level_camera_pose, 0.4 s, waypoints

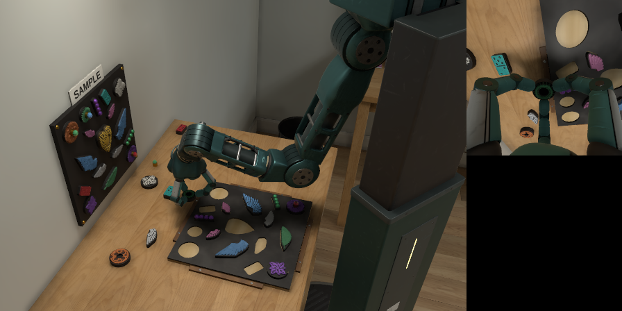R -120 857 936, -1 100 1, 54 1 -84, 33, tips 0 -25 136, 21 12 136, -22 13 136. Base. Camera 906, 0 61 79, 100 0 0
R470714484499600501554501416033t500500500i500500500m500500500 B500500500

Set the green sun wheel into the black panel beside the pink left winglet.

R474717463500600500555500416018t500503498i494496497m507496496 B501500500
